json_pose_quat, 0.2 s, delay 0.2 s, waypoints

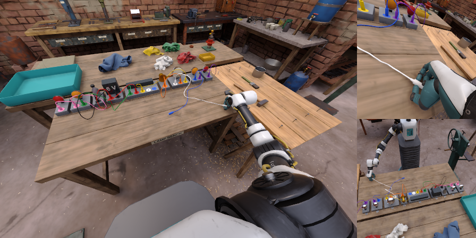R 520 -584 795, 15 21 -97, 80 -60 0, 4, tips 18 33 105, 18 61 107, 7 43 67, -10 41 60, -21 40 54. Base. Camera 99 -37 1390, 57 -27 -78, -39 -92 3
{"arm": {"position": [0.520, -0.584, 0.795], "rotation": [0.059, -0.887, -0.442, -0.116], "gripper": 0.004, "thumb": [0.018, 0.033, 0.105], "index": [0.018, 0.061, 0.107], "middle": [0.007, 0.043, 0.067], "ring": [-0.010, 0.041, 0.060], "little": [-0.021, 0.040, 0.054]}, "base": [0.000, 0.000, 0.000]}

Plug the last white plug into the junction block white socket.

{"arm": {"position": [0.519, -0.561, 0.812], "gripper": 0.001, "thumb": [0.018, 0.036, 0.104], "index": [0.018, 0.058, 0.106], "middle": [0.007, 0.044, 0.065], "ring": [-0.010, 0.042, 0.058], "little": [-0.021, 0.040, 0.053]}, "base": [0.000, 0.000, -0.001]}
